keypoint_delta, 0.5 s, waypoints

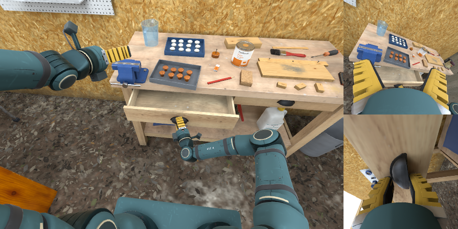R 39 733 519, -24 0 97, 0 100 0, 31. L -187 290 473, 39 31 87, 90 -32 -29, 87. Camera 1502, 0 79 62, 100 0 0

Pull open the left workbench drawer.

R487500374498510500497490500 L500499499504499498496501501
